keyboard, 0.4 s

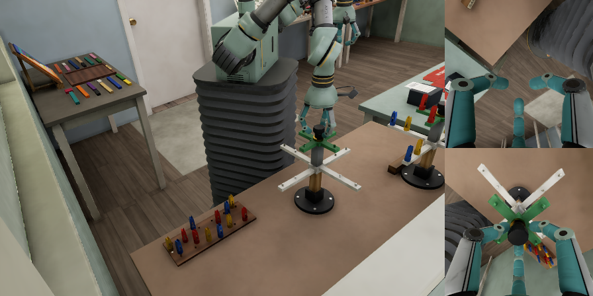R 245 528 857, 0 100 0, -60 0 -80, 40, tips 0 -27 147, 25 15 147, -24 14 147. L 436 416 1309, 0 100 0, -94 0 -34, 38, tips 0 27 132, 23 -13 132, -23 -13 132. Base. Camera 829, -6 55 83, 99 10 0

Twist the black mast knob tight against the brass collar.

R> d1 e45 x10 thumb 0 -1 0 index -4 -3 0 middle 3 -1 0 L> x1
